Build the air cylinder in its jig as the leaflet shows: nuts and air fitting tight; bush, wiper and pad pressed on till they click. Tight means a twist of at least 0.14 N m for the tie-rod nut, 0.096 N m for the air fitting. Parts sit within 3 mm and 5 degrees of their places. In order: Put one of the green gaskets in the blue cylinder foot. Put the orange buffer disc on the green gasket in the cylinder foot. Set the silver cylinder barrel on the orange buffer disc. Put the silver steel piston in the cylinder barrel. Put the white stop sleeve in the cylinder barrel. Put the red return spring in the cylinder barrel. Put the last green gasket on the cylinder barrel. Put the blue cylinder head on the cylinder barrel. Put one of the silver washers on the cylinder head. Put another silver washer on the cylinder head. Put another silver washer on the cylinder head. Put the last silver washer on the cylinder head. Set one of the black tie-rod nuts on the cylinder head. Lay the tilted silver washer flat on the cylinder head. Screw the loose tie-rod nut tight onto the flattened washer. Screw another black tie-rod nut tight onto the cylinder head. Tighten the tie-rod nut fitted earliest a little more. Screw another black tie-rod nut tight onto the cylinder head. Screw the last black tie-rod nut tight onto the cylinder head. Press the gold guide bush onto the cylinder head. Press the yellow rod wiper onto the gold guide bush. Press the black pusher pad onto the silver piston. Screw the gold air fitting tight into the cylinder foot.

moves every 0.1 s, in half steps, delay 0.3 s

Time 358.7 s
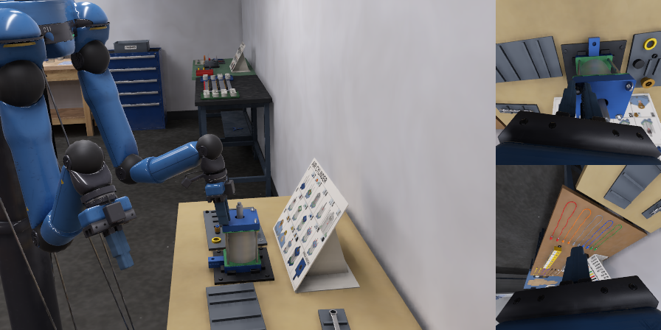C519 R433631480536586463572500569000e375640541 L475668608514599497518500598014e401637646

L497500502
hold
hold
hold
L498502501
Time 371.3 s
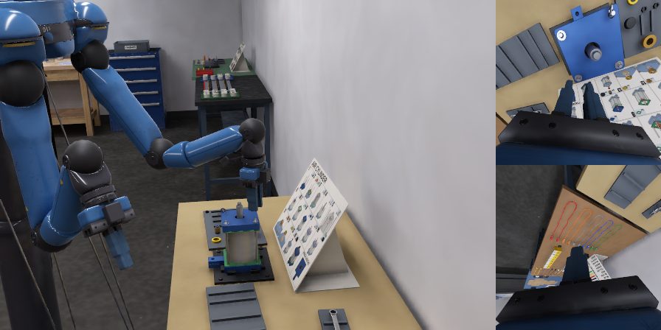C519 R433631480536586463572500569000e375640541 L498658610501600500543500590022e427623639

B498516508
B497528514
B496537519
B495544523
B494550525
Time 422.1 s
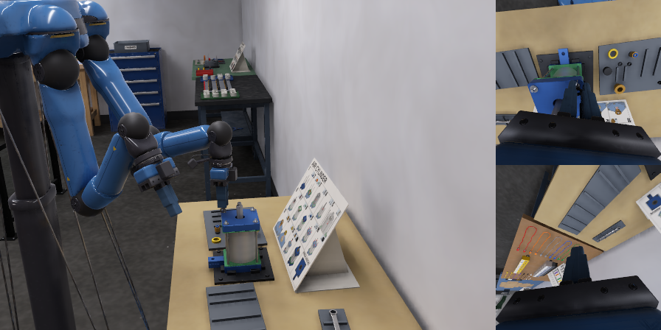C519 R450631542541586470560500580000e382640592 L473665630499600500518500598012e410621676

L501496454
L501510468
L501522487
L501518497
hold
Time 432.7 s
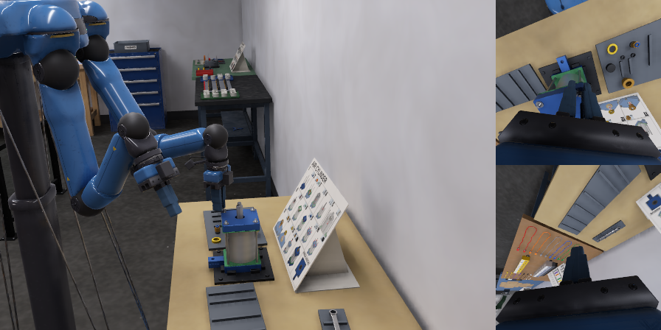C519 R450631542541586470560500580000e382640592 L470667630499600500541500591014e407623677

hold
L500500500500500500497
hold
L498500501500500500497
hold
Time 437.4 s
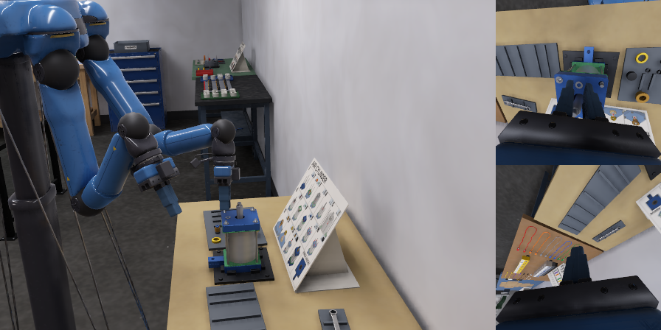C519 R450632542541586470560500580000e382640592 L476662619499599485510515598024e413618673

L500496500504500500500
hold
hold
hold
hold
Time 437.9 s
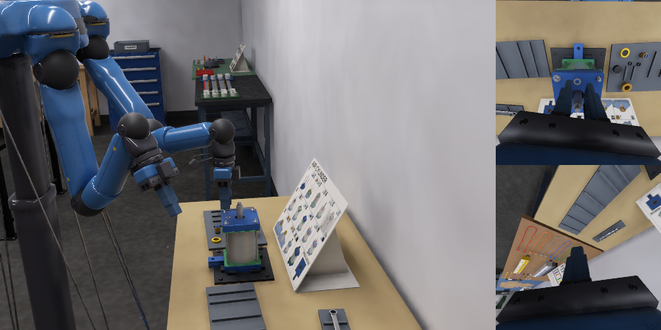C519 R450632542541586470560500580000e382640592 L476660619500600500510500600023e414614669

L503526498
L505548497
L504546500
L503532501
L500516500
hold
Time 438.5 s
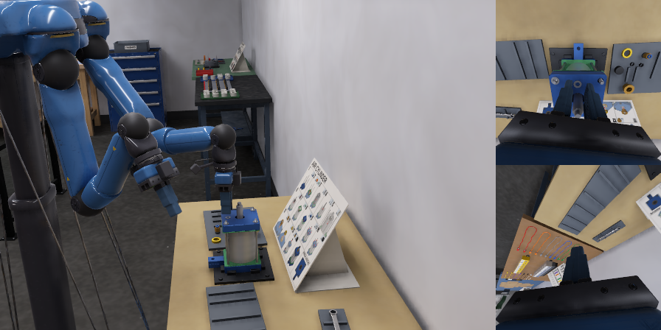C519 R450631542541586470560500580000e382640592 L477667619500600500510500600023e415614669

hold
hold
L500504500500500500497
hold
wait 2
L500504500500500500497
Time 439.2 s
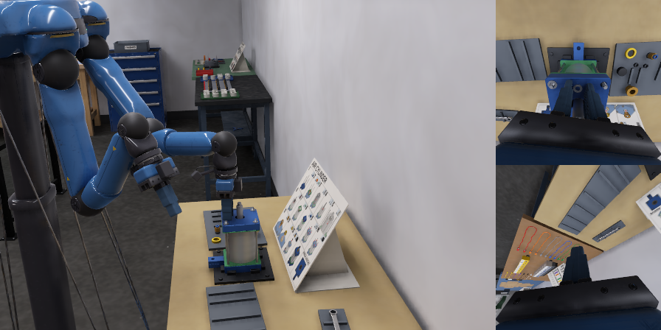C519 R450631542541586470560500580000e382640592 L477670619500600500510500600024e415614669

hold
L499504498500500500497
hold
L499504498500500500497
hold
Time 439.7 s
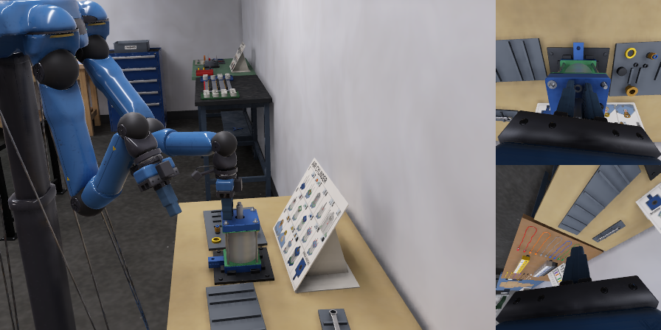C519 R450631542541586470560500580000e382640592 L477670619500600500510500600018e415614669

hold
L500504500500500500497
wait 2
L500488500
L499474503
L496464512
L491466527
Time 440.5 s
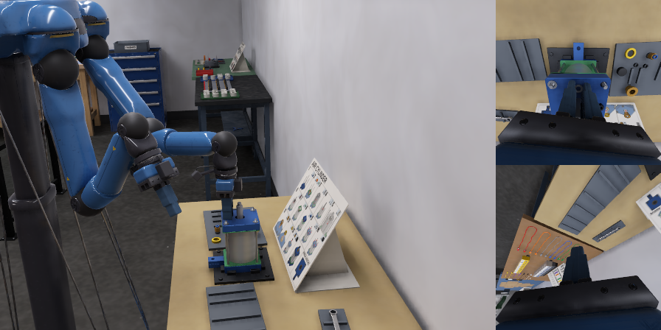C519 R450631542541586470560500580000e382640592 L477669619500600500510500600014e415613669

L489476543
L487490549
L491506537
L496518519
L500514507
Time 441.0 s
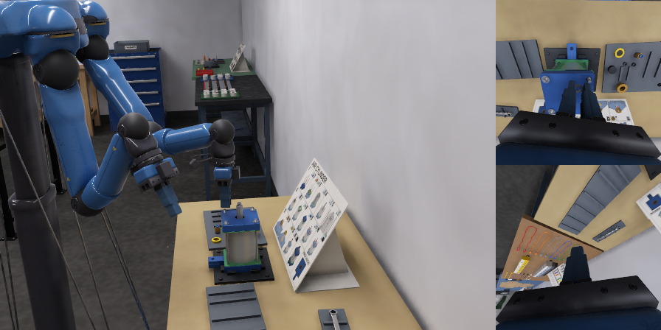C519 R450631542541586470560500580000e382640592 L475662627500600500510500600014e412619674

hold
L499500498
hold
hold
hold
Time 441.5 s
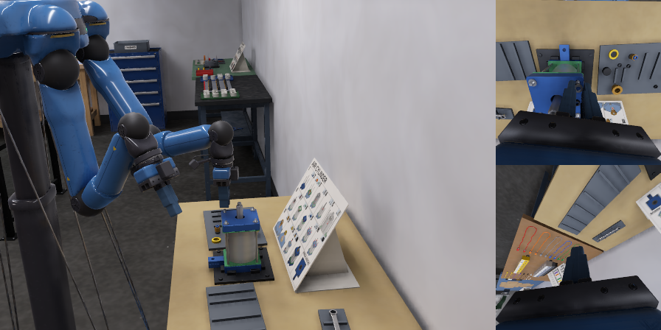C519 R450632542541586470560500580000e382640592 L474664630500600500510500600014e411620676

L501498502
hold
hold
hold
L498502501
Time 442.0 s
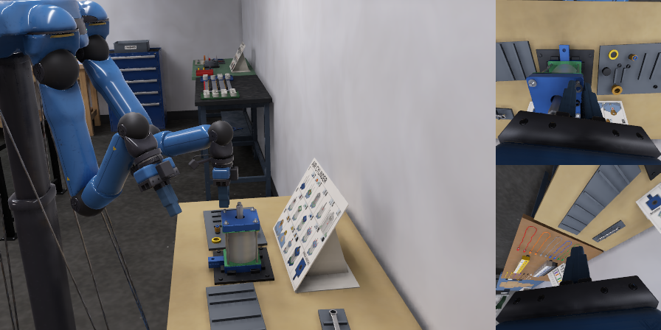C519 R450631542541586470560500580000e382640592 L474664630500600500510500600014e411620676

L498506501
L500510500
L499510498
L499510498
L500510500
L500508500
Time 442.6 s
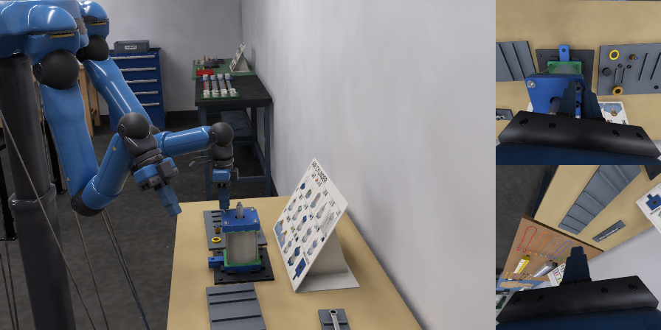C519 R450631542541586470560500580000e382640592 L474666630500600500510500600014e410621676

L498508501
L498508501
L500506500
hold
hold
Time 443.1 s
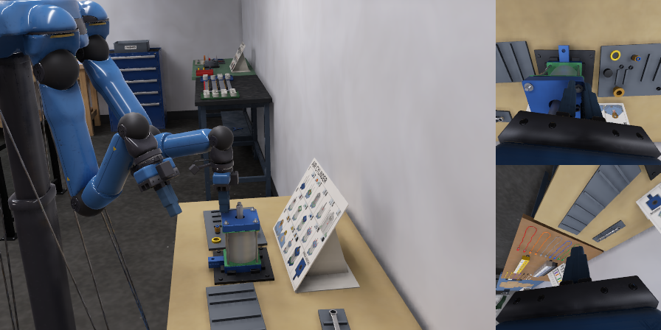C519 R450631542541586470560500580000e382640592 L474669630500600500510500600014e410621676

L500500500500500500508
hold
hold
hold
L500498500
L498484501
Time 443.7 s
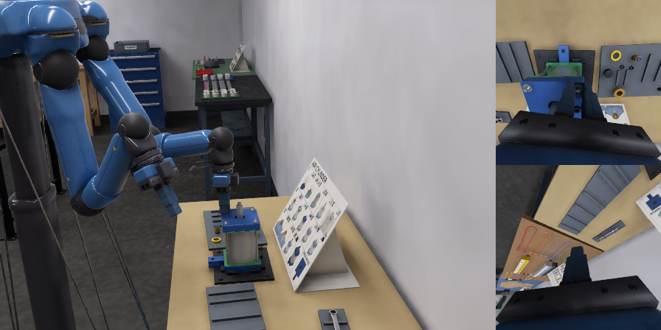C519 R450632542541586470560500580000e382640592 L474669630500600500510500600022e410621676

L498464501
L500452500
L500452500
L500468500
L500488500
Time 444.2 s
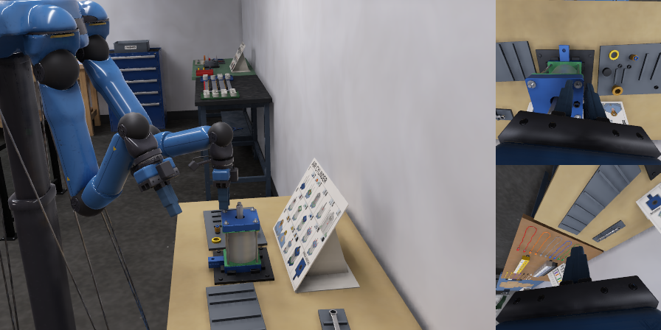C519 R450631542541586470560500580000e382640592 L474663630500600500510500600022e411620676

hold
hold
L523510502500504500500
L547524503500508500500
L556534502500510500500
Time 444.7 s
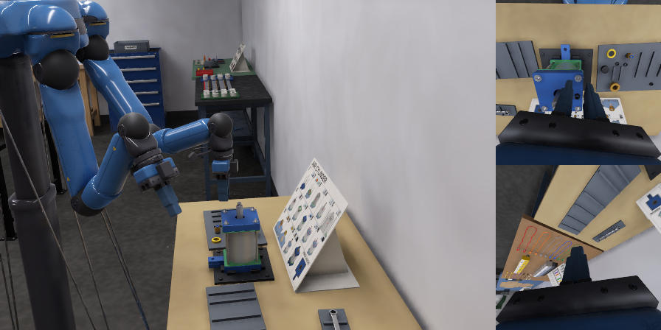C519 R450632542541586470560500580000e382640592 L474658630500600500510500600022e412620675

L550540501499510498500
L532538501499508498500
L510530501
L498514501
hold
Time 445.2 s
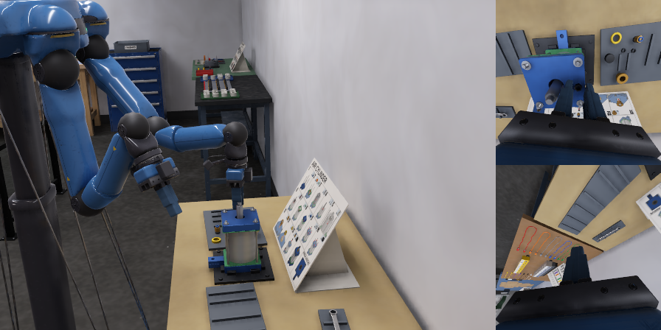C519 R450632542541586470560500580000e382640592 L486667630500600500517500599022e418614674

hold
hold
L502502499500500500478
hold
hold
hold
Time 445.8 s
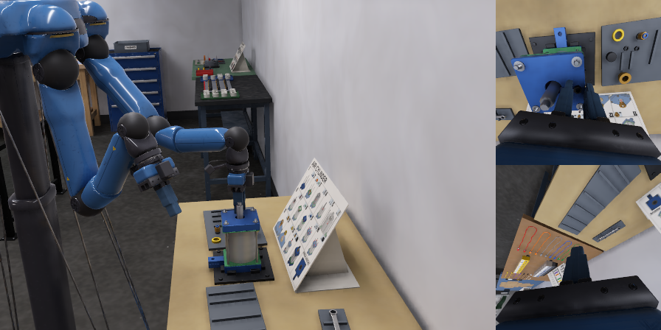C519 R450631542541586470560500580000e382640592 L486669631500600500518500598022e419613674

hold
hold
hold
hold
L498486501
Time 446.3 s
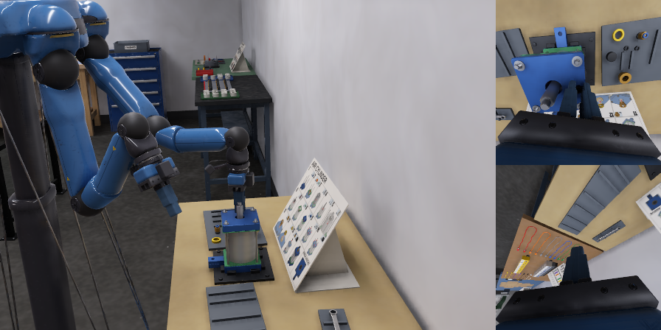C519 R450631542541586470560500580000e382640592 L486669631500600500518500598012e419613674

L496470500
L486464500
L470466498
L454478499
L447490499
L458508498
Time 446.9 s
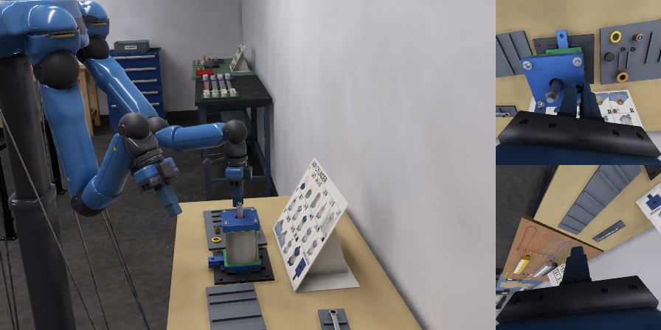C519 R450632542541586470560500580000e382640592 L483663630501600500518500598012e417615674

L478518500
L493516500
hold
hold
hold
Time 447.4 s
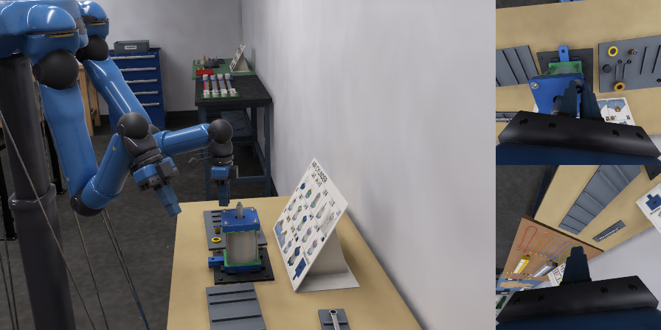C519 R450631542541586470560500580000e382640592 L474664630500600500518500598012e410621676

hold
L498502501
L500508500
L500512500
L500510500
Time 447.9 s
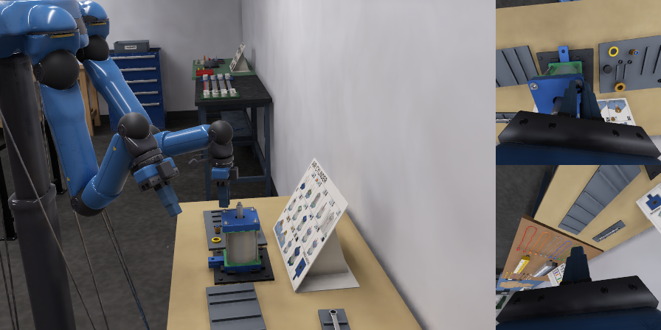C519 R450631542541586470560500580000e382640592 L474664630500600500518500598012e410621676

L500508500
L500506500
L498504501
L498502501
hold
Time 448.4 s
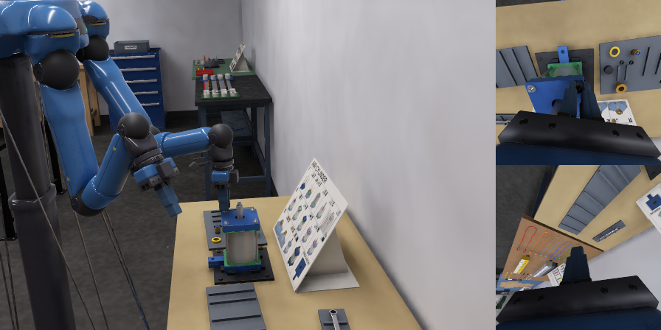C519 R450632542541586470560500580000e382640592 L474667630500600500518500598012e410621676

hold
hold
L500498500500508500500
L500498500500544500500
L500498500500584500500
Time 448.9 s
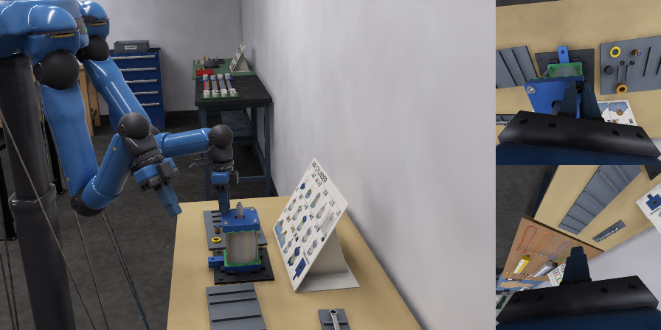C519 R450632542541586470560500580000e382640592 L474668630500600500518500598012e410621676

L500498500500602500500
L500498500500604500500
L500498500500604500500
L500498500500604500500
L500498500500604500500
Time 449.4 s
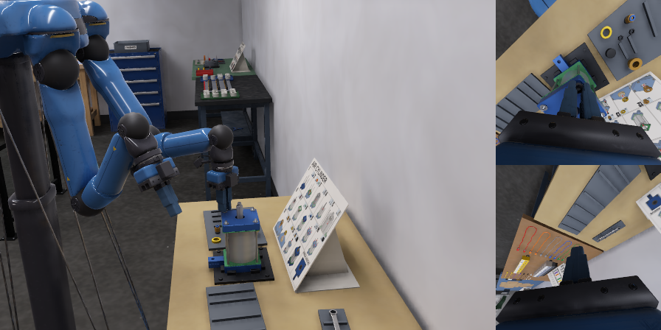C519 R450632542541586470560500580000e382640592 L474668630500600499579500561012e410621676

L500498500500604500500
L500498500500606500500
L500500500500606500500
L500500500500604500500
L500500500499604498500
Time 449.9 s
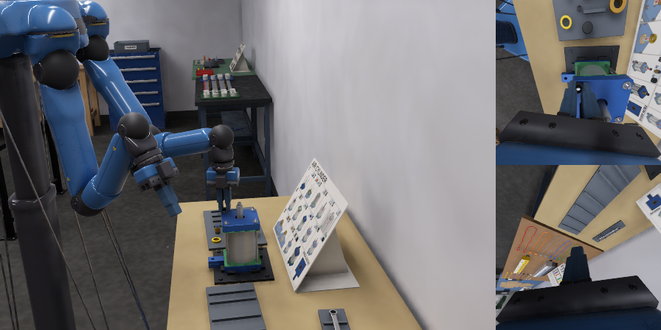C519 R450631542541586470560500580000e382640592 L474668630500600500597500476012e410621676

L500500500499604498500
L500500500500604500500
L500500500499604498500
L500500500499598498500
L500500500500562500500
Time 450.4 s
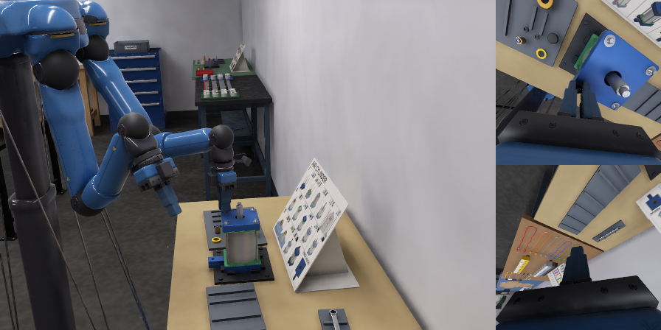C519 R450631542541586470560500580000e382640592 L474668630499600500523500403012e411621676

hold
hold
hold
L500496500
L500494500
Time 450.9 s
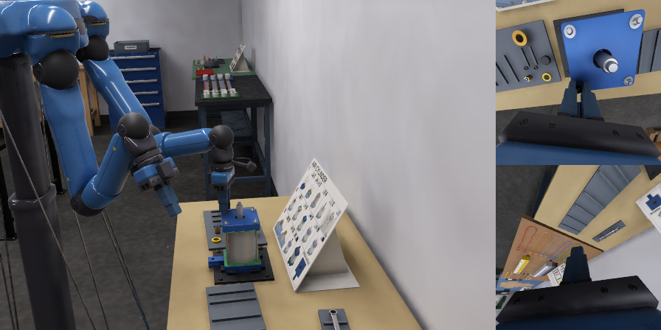C519 R450631542541586470560500580000e382640592 L474668630500600500476500403012e410621676

L500492500
hold
hold
L500496500
L500498500500500500514
L500498500500500500507
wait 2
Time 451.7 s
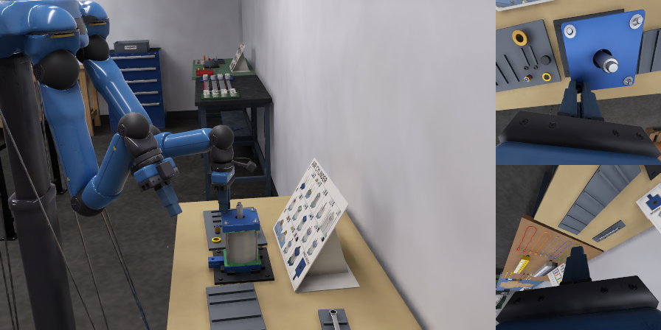C519 R450631542541586470560500580000e383640592 L474668630500600500476500403012e410621676

hold
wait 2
L498500501
L498498501500494500500
L498498501500456500500
L500498500500416500500
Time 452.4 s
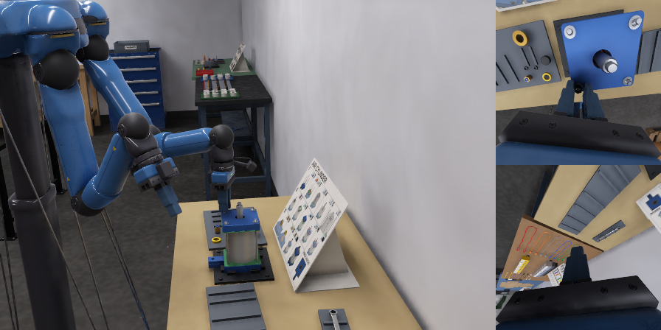C519 R450632542541586470560500580000e382640592 L474667630500600500477500403019e411621676

L500498500500398500500
L500500500500394500500
L498500501500394500500
L498500501500396500500
L500500500500396500500
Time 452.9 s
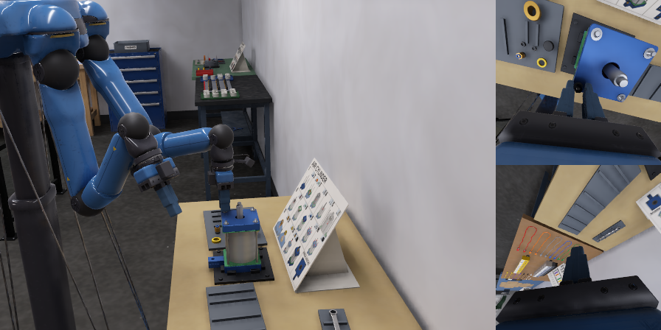C519 R450632542541586470560500580000e382640592 L474667630500600500538500408019e410621676

L500500500500394500500
L500498500501394502500
L500498500501394502500
L500500500500394500500
L500500500500396500500
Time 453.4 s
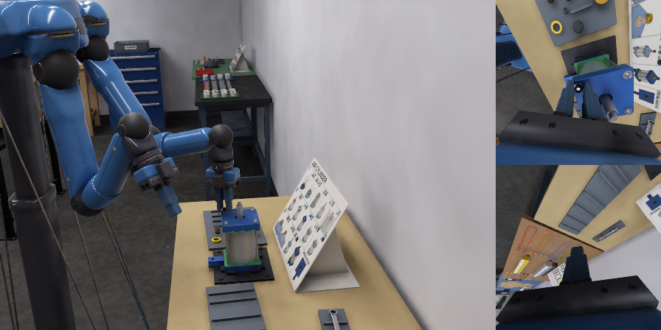C519 R450631542541586470560500580000e382640592 L474667630500600500599500483019e410621676

L500498500500396500500
L500498500500394500500
L497500499500394500500
L497500499500394500500
L500500500500394500500
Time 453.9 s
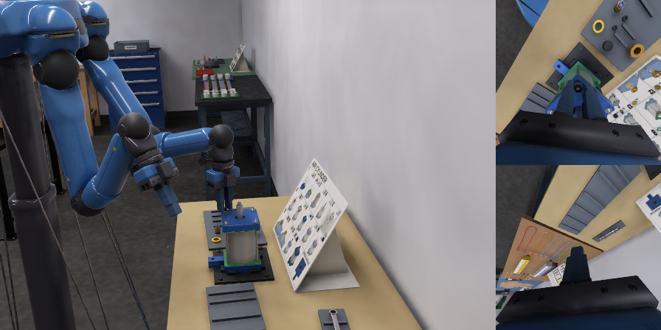C519 R450631542541586470560500580000e382640592 L474667630500600500574500567019e410621676

L500500500500396500500
L500498500500396500500
L500498500500394500500
L500500500500394500500
L500500500500394500500
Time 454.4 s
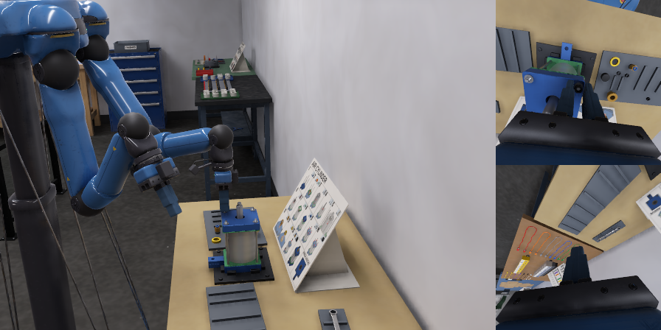C519 R450632542541586470560500580000e382640592 L474667630500600500473500596019e410621676

L500498500500396500500
L498498501500396500500
L498500501500394500500
L500500500500402500500
L500500500500440500500
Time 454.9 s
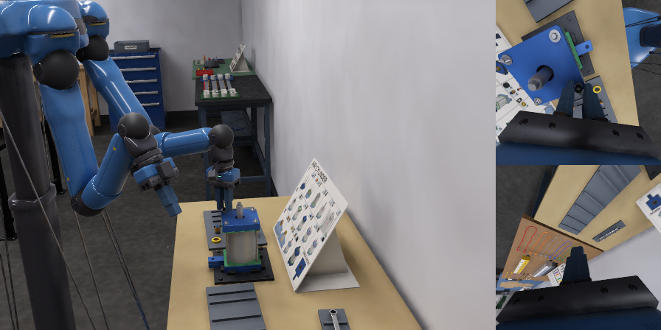C519 R450631542541586470560500580000e382640592 L474667630500600500408500538019e410621676

L500500500499478498500
hold
hold
L500498500500502500490
hold
